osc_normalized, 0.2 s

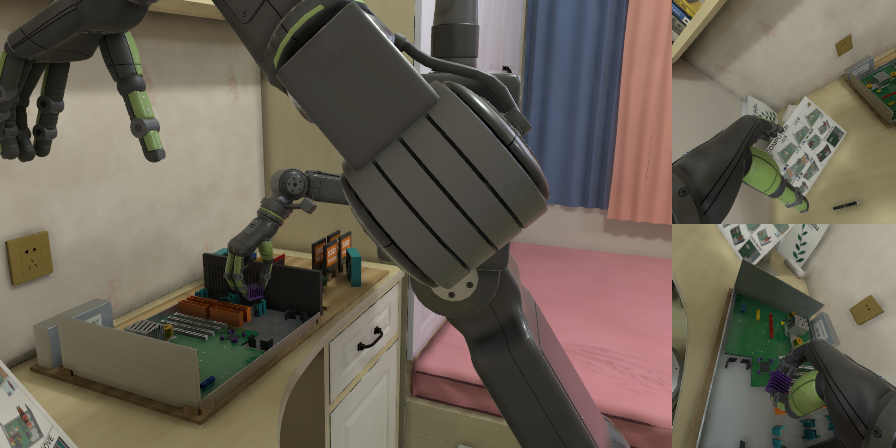R 423 -182 115, -1 0 -100, 61 79 -1, 26, tips 16 26 124, 24 68 125, 6 68 125, -10 42 56, -22 41 51. L 284 429 473, 0 -2 -100, -100 0 0, 96, tips 15 12 123, 21 -106 124, 4 -106 125, -13 -107 122, -28 -104 102. Base. Camera -54 852 531, 27 -93 -25, -96 -28 -1

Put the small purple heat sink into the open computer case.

[0.085, 0.183, -0.143, 0.000, -0.001, 0.408, 0.77, 0.000, 0.000, 0.000, 0.000, 0.000, 0.000, 0.000, 0.000, 0.000, 0.000, 0.000, 0.000, 0.000, 0.000, 0.000, 0.000, 0.000, 0.000, 0.000, 0.000, 0.000, -1.00, 0.000, 0.000, 0.000, 0.000, 0.000, 0.000, 0.000, 0.000, 0.000, 0.000, 0.000, 0.000, 0.000, 0.000, 0.000, 0.000, 0.000, 0.000]
